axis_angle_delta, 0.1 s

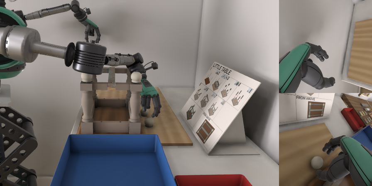R 589 -238 79, 1 3 -100, 19 -98 -2, 53, tips 15 13 125, 24 81 125, 6 81 125, -9 40 66, -21 39 60. L 539 446 302, 0 -1 -100, -94 -34 0, 53, tips 15 -12 125, 24 -80 126, 6 -81 126, -10 -40 66, -22 -39 60. Base. Camera 83 -1178 459, 42 87 -27, 90 -43 4

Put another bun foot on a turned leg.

right position: 0.0 0.0 -0.4; rotation: 0.13 -0.29 0.95 0.1; gripper: 5.3; thumb: 0.0 0.0 0.0; index: 0.0 0.0 0.0; middle: 0.0 0.0 0.0; ring: 0.0 0.0 0.0; little: 0.0 0.0 0.0
left position: 0.0 0.0 0.0; thumb: 0.0 0.0 0.0; index: 0.0 0.0 0.0; middle: 0.0 0.0 0.0; ring: 0.0 0.0 0.1; little: 0.1 0.0 0.0
base: 0.0 0.0 0.0
